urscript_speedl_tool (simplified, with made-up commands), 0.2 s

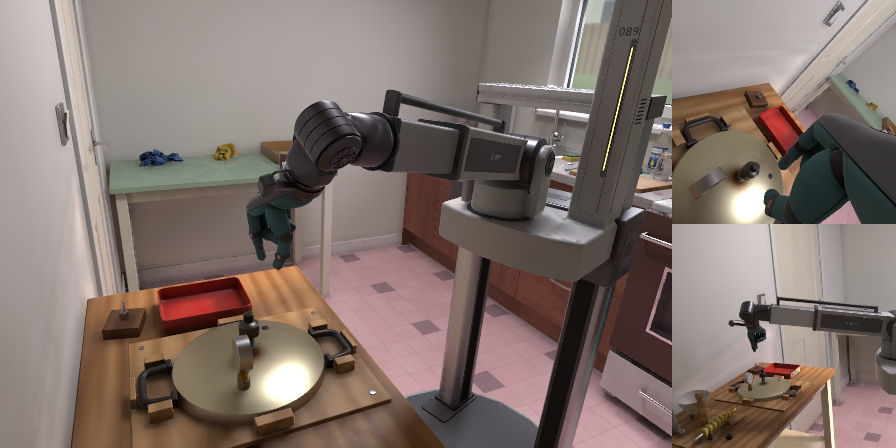R -95 301 656, 1 100 0, -70 1 72, 11, tips 16 26 121, 15 68 123, 7 37 86, -9 31 78, -18 32 70. Base. Camera 1413, 1 35 94, 100 -3 0

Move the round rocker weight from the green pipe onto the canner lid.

speedl(in_tool([0.009, 0.179, 0.145, -0.03, 0.00, 0.65]), a=5)
rq_move(214)
set_thumb([0.000, 0.000, 0.000])
set_index([0.000, 0.000, 0.000])
set_middle([0.000, 0.000, 0.000])
set_ring([0.000, 0.001, 0.011])
set_little([0.000, 0.000, 0.000])
set_base([0.000, 0.000, 0.00])
